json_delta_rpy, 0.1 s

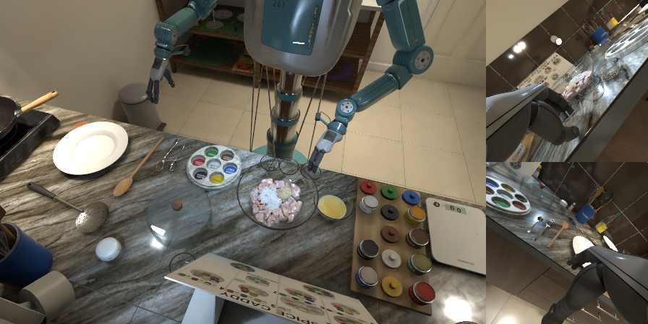R 382 -405 103, 0 0 -100, 100 0 0, 96, tips 15 -12 123, 21 106 124, 4 106 125. L 404 254 26, 44 -3 -90, -89 6 -44, 21, tips 15 -29 124, 24 -65 125, 6 -65 125. Base. Camera 1050 316 796, -55 -30 -78, -47 88 -1

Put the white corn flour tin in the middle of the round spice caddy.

{"left": {"position": {"x": -4.2, "y": 0.8, "z": 9.0}}}
